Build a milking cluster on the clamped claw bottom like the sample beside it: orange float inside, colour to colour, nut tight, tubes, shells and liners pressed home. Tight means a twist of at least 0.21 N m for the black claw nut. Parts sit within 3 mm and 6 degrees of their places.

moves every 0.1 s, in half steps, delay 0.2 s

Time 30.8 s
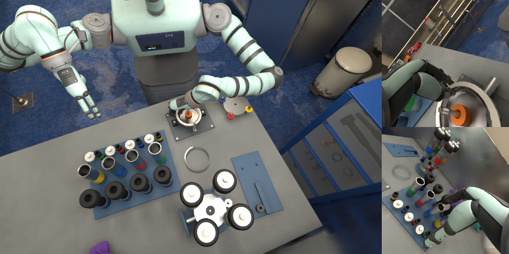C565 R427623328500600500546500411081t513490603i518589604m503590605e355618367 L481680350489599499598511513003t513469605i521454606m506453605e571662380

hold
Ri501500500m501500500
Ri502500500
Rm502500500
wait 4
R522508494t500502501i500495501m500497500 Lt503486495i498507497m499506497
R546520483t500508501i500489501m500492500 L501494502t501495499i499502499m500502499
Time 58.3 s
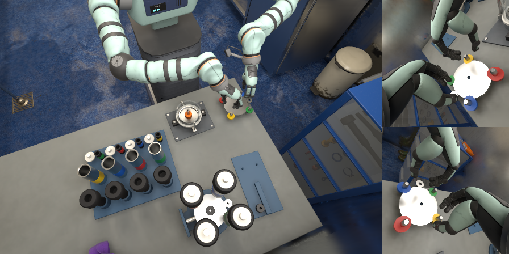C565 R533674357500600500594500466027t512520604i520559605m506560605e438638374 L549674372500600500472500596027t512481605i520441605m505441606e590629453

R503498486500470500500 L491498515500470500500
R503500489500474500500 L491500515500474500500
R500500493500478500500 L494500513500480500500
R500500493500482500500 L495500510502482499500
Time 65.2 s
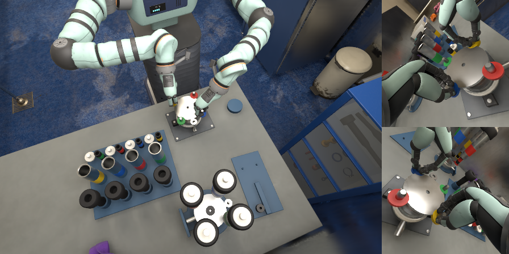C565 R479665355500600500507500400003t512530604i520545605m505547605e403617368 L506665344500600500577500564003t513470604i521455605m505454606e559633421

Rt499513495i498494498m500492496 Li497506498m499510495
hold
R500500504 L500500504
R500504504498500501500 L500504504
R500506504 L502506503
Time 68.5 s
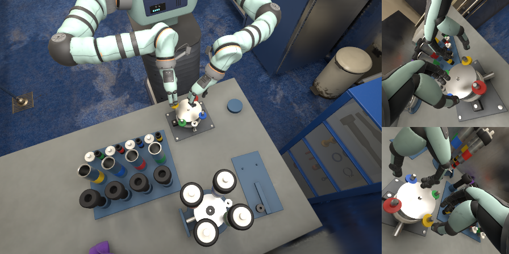C565 R478660356499600498507498400036t513515605i520564606m505563606e403613368 L501660353499600498577502564036t513485605i520437605m505436606e565632423

B522484452
L494500494 B526480442
B530477434
B531475430
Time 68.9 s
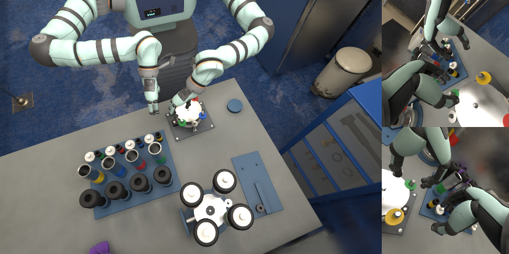C565 R457660343498600498493498400036t513515605i520564606m505563606e383613366 L479661337499600498585502552036t513485605i520437605m505436606e551632398

B531475429
B530477432
B527479438
B523482448
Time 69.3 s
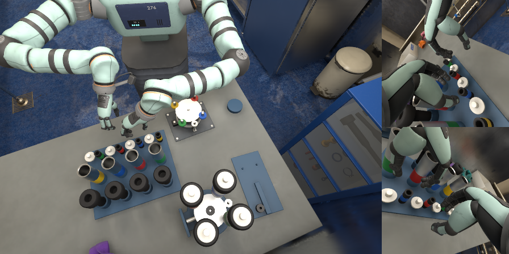C565 R419660330498600499472498404036t513515605i520564606m505563606e354613369 L440660320499600499594502533036t513485605i520437605m505436606e524632364

B518486460
B513491472
B506496487
hold
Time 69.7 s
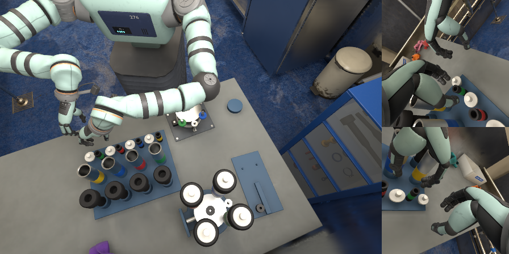C565 R396660327498600499460498409036t513515605i520564606m505563606e336613373 L415660314499600499598502521036t513485605i520437605m505436606e505632347

hold
hold
hold
hold
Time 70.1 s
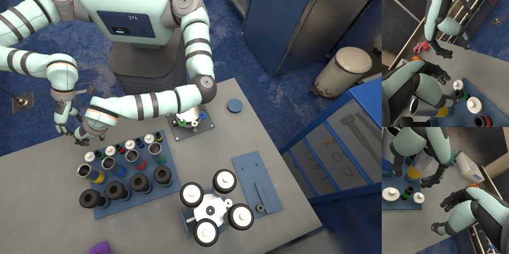C565 R396660327498600499459498409036t513515605i520564606m505563606e335613373 L415660314498600498598502520036t513485605i520437605m505436606e504632346

hold
hold
hold
L506478506500498500500t500504500i500496500m500497499
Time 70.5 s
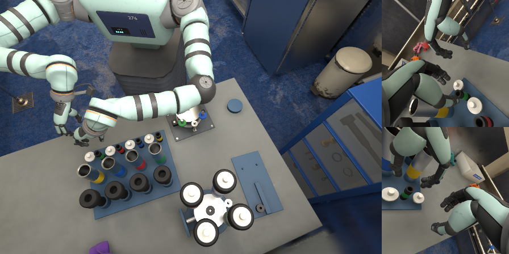C565 R396660327498600499459498409036t513515605i520564606m505563606e335613373 L415660314498600499598502520036t513485605i520437605m505436606e504632346

L514462510500496500500
L538460523500490500500
L564468535500482500500
L586476541500478500500
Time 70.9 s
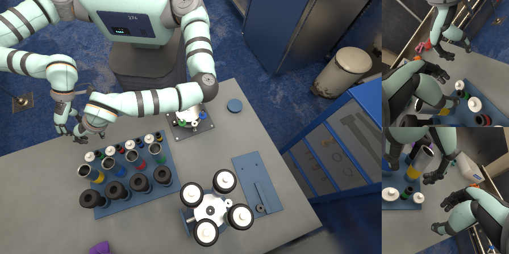C565 R396660326498600499459498409036t513515605i520564606m505563606e335613373 L419655316498600498597502524042t513488605i520433605m505434605e509628346

L600482539502474499500
L605488533503472501500
L608494527503472501500
L609498517502472499500
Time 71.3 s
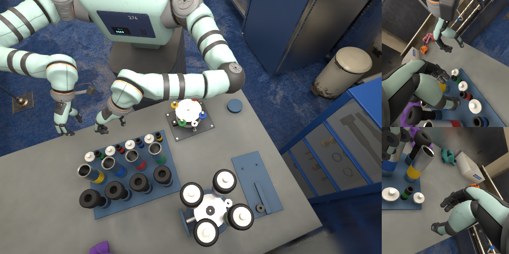C565 R396660327498600499459498409036t513515605i520564606m505563606e335613373 L439651324498600498591503542043t513489605i520433605m505433605e530624354

L611500509502470499500
L612502501502468499500
L612504494503468498500
L610506484502468499500
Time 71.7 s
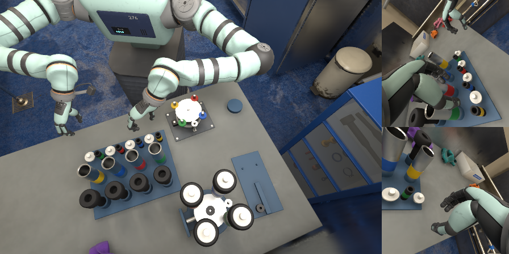C565 R396660327498600499459498409036t513515605i520564606m505563606e335613373 L466652326498600498577503564043t513489605i520433605m505433605e550619369

L606508477501468497500
L604510471501468497500
L603510465502468499500
L599510458502468499500
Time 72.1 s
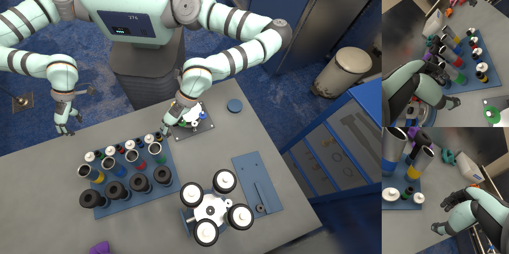C565 R396660327498600499459498409036t513515605i520564606m505563606e335613373 L487654321499600499561502579043t513489605i520433605m505433605e561613385

L595512453499468498500
L592516448499468498500
L589516442499468498500
L584516438499468498500
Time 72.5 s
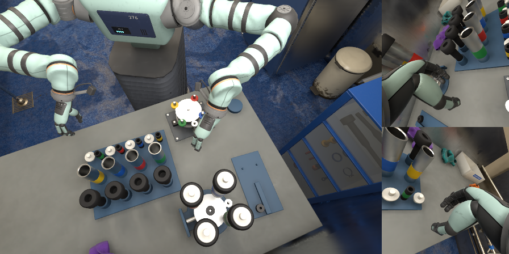C565 R396660327498600499459498409036t513515605i520564606m505563606e335613373 L512658309499600499538501593043t513489605i520433605m505433605e564611391

L581518433499468498500
L577522431502470499500
L575522428501470497500
L570524424499470498500
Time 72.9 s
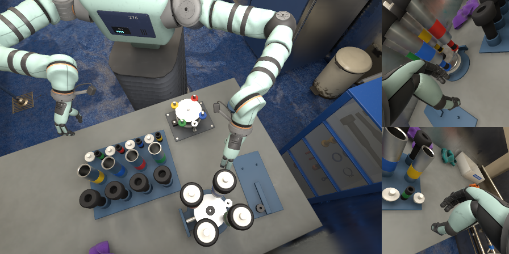C565 R396660327498600499459498409036t513515605i520564606m505563606e335613373 L528662296499600500518500598043t513489605i520433605m505433605e563615387

L565526422499470498500
L562530417499470498500
L557534418498472497500
L547542424498476497500
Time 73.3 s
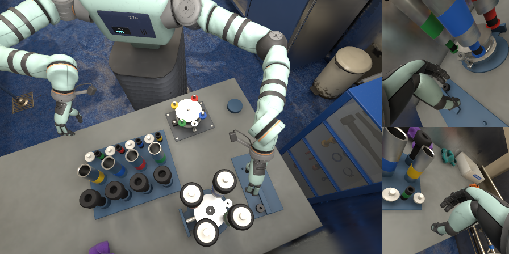C565 R396660327498600499459498409036t513515605i520564606m505563606e335613373 L544668278499600501495499600043t513489605i520433605m505433605e556624375

L537546435499478498500
L520546460499484498500
L503540482498490497500
L497522495
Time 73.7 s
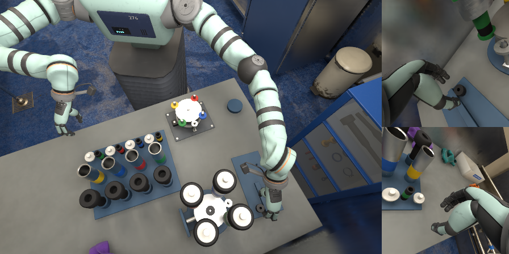C565 R396660326498600499459498409036t513515605i520564606m505563606e335613373 L554679265498600501479499598043t513489605i520433605m505433605e541631361

hold
hold
hold
hold
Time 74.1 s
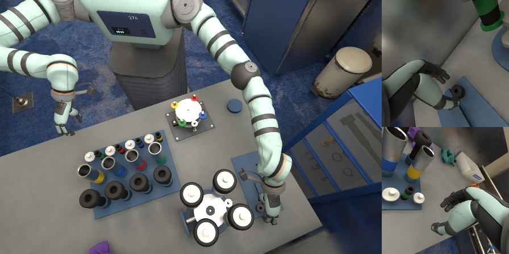C565 R396660327498600499459498409036t513515605i520564606m505563606e335613373 L554682264500600500477500597043t513489605i520433605m505433605e538633359

L496496505
L494504506t500494500i500505500m500504500
L493516507
L493524507t500494500i500505500m500504500
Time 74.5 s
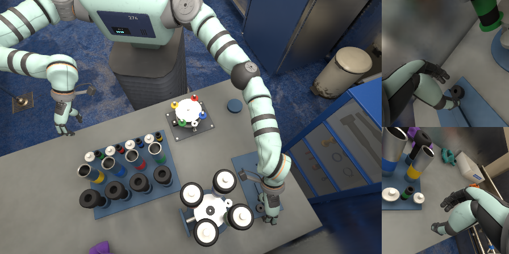C565 R396660327498600499459498409036t513515605i520564606m505563606e335613373 L554683264500600500477500597041t513488605i520434606m505434605e539633360

L496524505t500495500i500506500m500504500
L498514504t500496500i500505500m500504500
Lt500496500i500506500m500504500
Lt500496500i500506500m501504500
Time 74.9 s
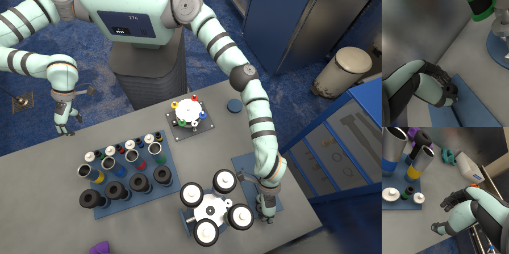C565 R396660326498600499459498409036t513515605i520564606m505563606e335613373 L553689264500600500477500597028t513481605i520441606m505440605e537636359

Lt500495500i500506500m501504501
L498496504t500500499i500501500m500504501
Lt500496499i500503499m500501499
Lt501487497i499506498m499504498
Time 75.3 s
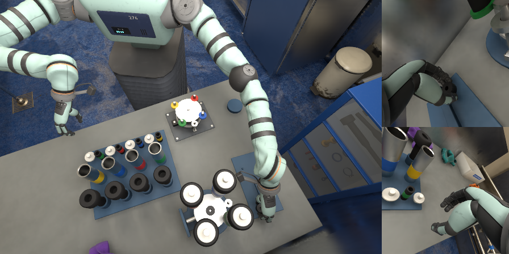C565 R396660327498600499459498409036t513515605i520564606m505563606e335613373 L553689264500600500477500597023t513480605i520445606m505444606e537636359

Lt502480494i499510497m500507496
Lt502479493i498510496m500508496
Lt502480493i498511496m500509496
L497488507
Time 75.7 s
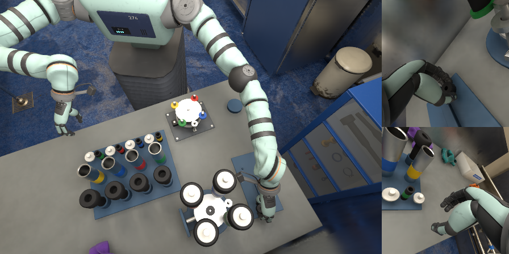C565 R396660327498600499459498409036t513515605i520564606m505563606e335613373 L553689264500600500477500597019t512477604i520446605m506444605e537636359

L497474507t503481494
L498464504
L498460504
L496468505
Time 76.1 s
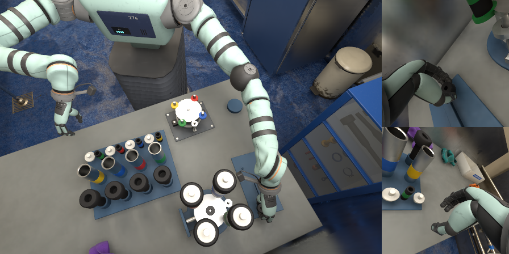C565 R396660327498600499459498409036t513515605i520564606m505563606e335613373 L553685264500600500477500597019t512477604i520447605m506444604e538634360

L498482504
hold
L499496506
hold
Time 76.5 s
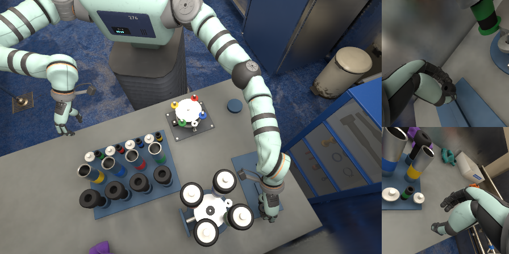C565 R396660327498600499459498409036t513515605i520564606m505563606e335613373 L553681264500600500477500597019t512477604i520447605m506444604e539633360

hold
L498478504
L498460504
L496444505
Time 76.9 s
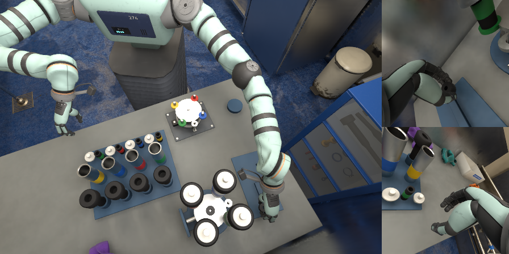C565 R396660327498600499459498409036t513515605i520564606m505563606e335613373 L553680264500600500477500597019t512477604i520447605m506444604e540632360

L496438505
L498446504
L498460504
L498476504
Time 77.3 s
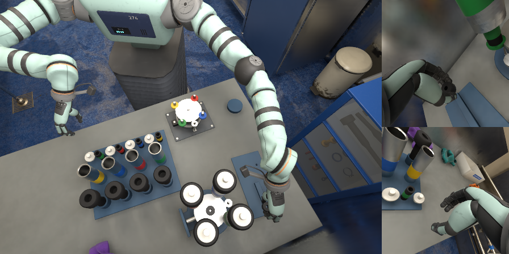C565 R396660327498600499459498409036t513515605i520564606m505563606e335613373 L553669264500600500477500597019t512477604i520447605m506444604e541627360

hold
hold
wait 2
L497496507
L494496506
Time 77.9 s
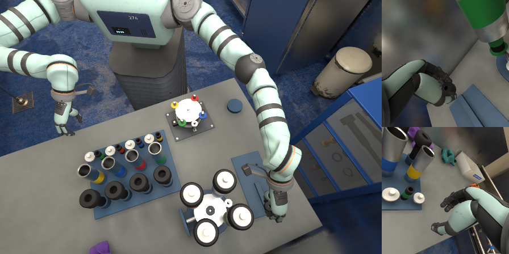C565 R396660327498600499459498409036t513515605i520564606m505563606e335613373 L553666264500600500477500597019t512477604i520447605m506444604e541626360

L494496506e497494499
L494494506
hold
hold
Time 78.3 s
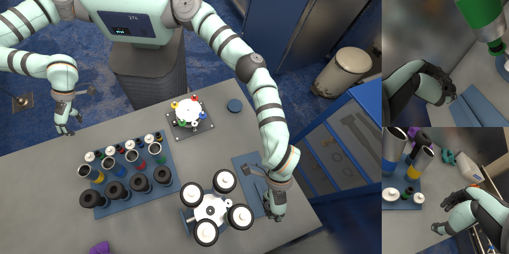C565 R396660327498600499459498409036t513515605i520564606m505563606e335613373 L552666264500600500477500597019t512477604i520447605m506444604e542625361

hold
B499500504
B498499515
B496499530
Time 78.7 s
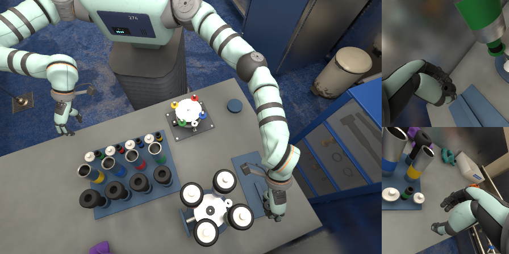C565 R397660326498600499460498409036t513515605i520564606m505563606e336613373 L553666265500600500477500597019t512477604i520447605m506444604e542625361

B494498544
B492498555
L499496506 B491497564
B490497569
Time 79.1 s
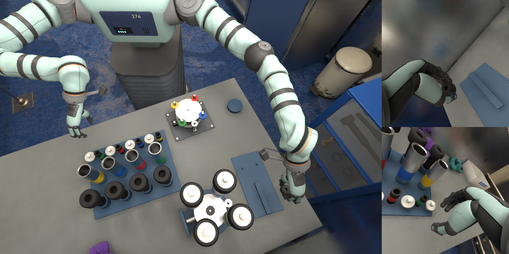C565 R412660324498600499471498404036t513515605i520564606m505563606e346613363 L575666283500600500465500594019t512477604i520447605m506444604e552625378

B490497570
B491497568
B491497563
Lt504480494i499511497 B492498554
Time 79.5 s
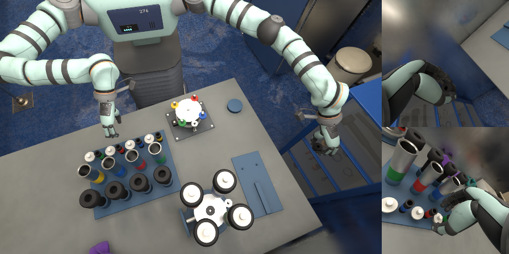C565 R442660327498600498495498400036t513515605i520564606m505563606e366613350 L610666324500600500444500583019t512477604i520447605m506444604e564625407

B494499543
B496499530
B498499514
hold
